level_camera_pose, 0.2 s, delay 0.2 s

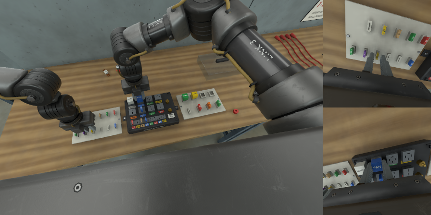R -110 530 348, 0 100 0, 97 0 23, 27. L -327 564 196, 0 100 0, 97 0 22, 19. Base. Camera 602, 0 88 48, 100 0 0
R473633337500600500597500523027 L418641299500600500597500522019 B500500500

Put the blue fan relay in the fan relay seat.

R473632337500600500597500523000 L418643299500600500597500522019
